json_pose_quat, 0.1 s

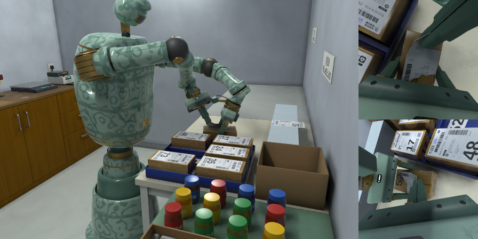R 434 61 105, 58 -31 -76, -75 -56 -35, 0. L 481 70 49, -39 -10 -92, -25 97 0, 81. Base. Camera 744 -1073 475, -35 89 -30, 93 36 -2
{"right": {"position": [0.434, 0.061, 0.105], "rotation": [0.013, -0.810, 0.471, -0.350], "gripper": 0.000}, "left": {"position": [0.481, 0.070, 0.049], "rotation": [0.204, 0.124, -0.971, 0.026], "gripper": 0.081}, "base": [0.000, 0.000, 0.000]}

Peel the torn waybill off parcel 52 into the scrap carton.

{"right": {"position": [0.431, 0.065, 0.116], "rotation": [0.015, -0.812, 0.469, -0.347]}, "left": {"position": [0.482, 0.069, 0.048], "rotation": [0.203, 0.128, -0.970, 0.028], "gripper": 0.076}}
